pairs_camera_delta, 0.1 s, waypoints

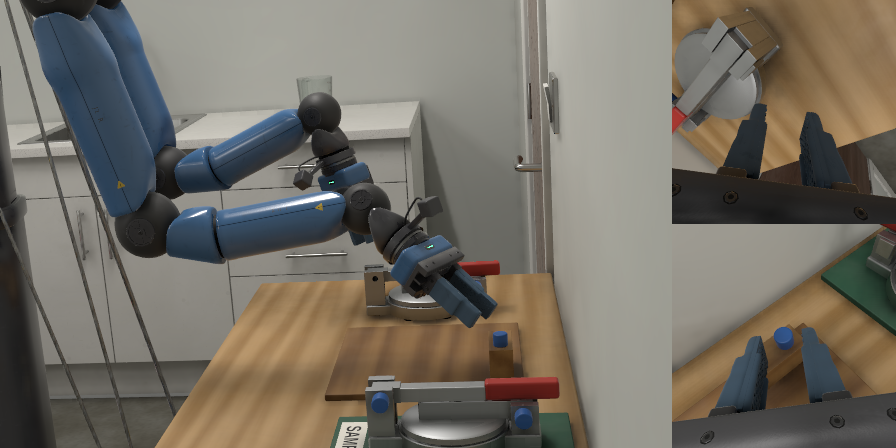R 194 119 1533, 68 63 -37, -62 22 -75, 32. L 51 20 1936, 35 93 10, -50 10 86, 32. Base. Camera 584, -7 -97 -23

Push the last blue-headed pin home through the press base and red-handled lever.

R: position x=+7 y=+7 z=-5 | L: position x=+0 y=+0 z=+0 rotation rx=+0.3 ry=+0.3 rz=-0.2
